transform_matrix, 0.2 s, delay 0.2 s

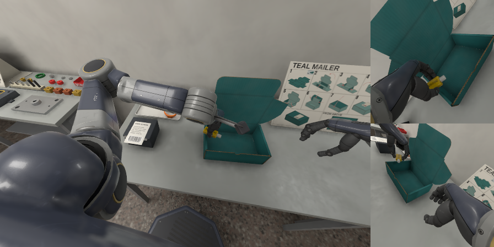R 495 -237 151, -15 23 -96, 61 78 9, 46, tips 15 16 124, 21 77 125, 4 77 125, -12 77 122, -28 80 109. L 424 81 119, 0 0 -100, -99 10 0, 26, tips 16 -27 124, 24 -67 125, 7 -67 125, -10 -42 56, -22 -42 51. Base. Head 27 49. Camera 103 35 523, 58 30 -76, 45 -89 0
right matrix: -0.776 0.613 -0.151 0.495 0.575 0.785 0.231 -0.237 0.260 0.092 -0.961 0.151; gripper: 0.046; thumb: 0.015 0.016 0.124; index: 0.021 0.077 0.125; middle: 0.004 0.077 0.125; ring: -0.012 0.077 0.122; little: -0.028 0.080 0.109
left matrix: -0.102 -0.995 0.002 0.424 -0.995 0.102 0.003 0.081 -0.003 -0.001 -1.000 0.119; gripper: 0.026; thumb: 0.016 -0.027 0.124; index: 0.024 -0.067 0.125; middle: 0.007 -0.067 0.125; ring: -0.010 -0.042 0.056; little: -0.022 -0.042 0.051
base: 0.000 0.000 0.000
head: 0.469 0.859

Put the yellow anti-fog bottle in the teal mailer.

right matrix: -0.776 0.613 -0.150 0.494 0.575 0.785 0.232 -0.237 0.260 0.094 -0.961 0.151; little: -0.028 0.079 0.109
left matrix: 0.194 -0.981 0.002 0.459 -0.981 -0.194 -0.002 0.001 0.002 -0.001 -1.000 0.119; gripper: 0.011; thumb: 0.016 -0.037 0.121; index: 0.023 -0.061 0.124; middle: 0.006 -0.062 0.123; ring: -0.011 -0.042 0.057
head: 0.467 0.860
